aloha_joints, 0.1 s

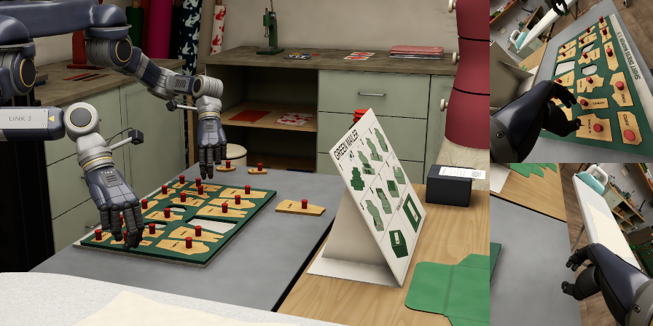R joints 81 78 -97 111 42 -71 67, 462 -378 112, 0 0 -100, 87 -50 0, 30, tips 15 24 124, 24 69 125, 6 69 125, -10 40 66, -22 39 60. L joints 80 61 -99 114 79 -61 -33, 383 178 73, 2 0 -100, -43 90 -1, 30, tips 15 -24 124, 24 -70 126, 6 -69 125, -10 -40 66, -22 -39 60. Torso joints 548. Base. Camera 1099 -1389 612, -35 89 -29, 93 36 -1
[1.393, 1.070, -1.723, 1.993, 1.376, -1.070, -0.584, 0.32, 0.015, -0.024, 0.124, 0.024, -0.070, 0.126, 0.006, -0.069, 0.125, -0.010, -0.040, 0.066, -0.022, -0.039, 0.060, 1.417, 1.355, -1.696, 1.929, 0.738, -1.236, 1.167, 0.32, 0.015, 0.024, 0.124, 0.024, 0.069, 0.125, 0.006, 0.069, 0.125, -0.010, 0.040, 0.066, -0.022, 0.039, 0.060, 0.548, 0.000, 0.000, 0.000]

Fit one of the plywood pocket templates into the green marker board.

[1.406, 1.110, -1.699, 1.918, 1.500, -1.096, -0.747, 0.32, 0.015, -0.024, 0.124, 0.024, -0.069, 0.126, 0.006, -0.068, 0.125, -0.010, -0.040, 0.067, -0.021, -0.039, 0.059, 1.416, 1.354, -1.697, 1.929, 0.737, -1.236, 1.167, 0.32, 0.015, 0.024, 0.124, 0.024, 0.069, 0.125, 0.006, 0.069, 0.125, -0.010, 0.040, 0.065, -0.021, 0.039, 0.060, 0.549, 0.000, 0.000, 0.000]
